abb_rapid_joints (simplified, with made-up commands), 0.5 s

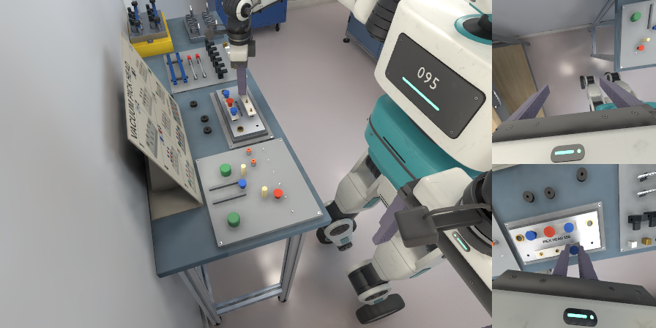R joints 107 87 -108 112 -90 88 -135, 365 -445 58, 0 0 -100, -35 -94 0, 20. L joints 143 61 -114 119 -58 99 -125, 340 274 250, 0 0 -100, 0 -100 0, 128. Torso joints 360. Base. Camera 568 323 653, -16 -60 -78, -95 30 -4
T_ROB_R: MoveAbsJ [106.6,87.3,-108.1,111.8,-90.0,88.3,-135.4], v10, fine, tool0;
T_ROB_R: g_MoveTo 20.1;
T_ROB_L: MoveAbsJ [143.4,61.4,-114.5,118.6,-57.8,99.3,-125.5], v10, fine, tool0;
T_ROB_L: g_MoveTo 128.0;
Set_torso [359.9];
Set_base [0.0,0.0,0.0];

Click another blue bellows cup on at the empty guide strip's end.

T_ROB_R: MoveAbsJ [106.6,87.4,-108.2,111.8,-89.9,88.3,-135.5], v10, fine, tool0;
T_ROB_R: g_MoveTo 35.1;
T_ROB_L: MoveAbsJ [143.4,61.4,-114.5,118.7,-57.8,99.2,-125.5], v10, fine, tool0;
Set_base [-0.2,0.0,0.0];
